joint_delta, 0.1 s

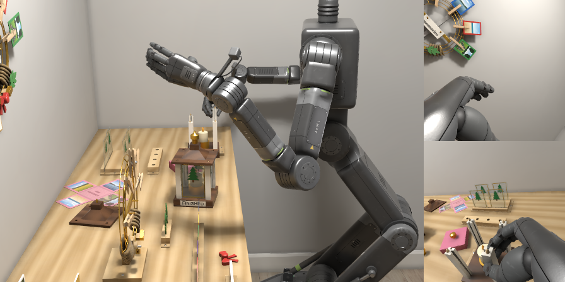R joints 1 56 -6 100 102 -52 2, 411 -277 147, -12 73 -67, 98 18 2, 11, tips 15 32 124, 24 59 125, 7 58 125, -10 42 56, -22 42 51. L joints 9 26 39 124 89 -47 45, 415 352 493, 51 -84 18, -76 -54 -36, 96, tips 15 12 123, 21 -106 124, 4 -106 125, -13 -107 122, -28 -104 102. Torso joints 336. Base. Camera 44 1840 752, 17 -93 -32, -99 -17 -2

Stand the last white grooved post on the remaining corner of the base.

R500497498497498500497489t502517494i498492497m499491496r500500500l500500500
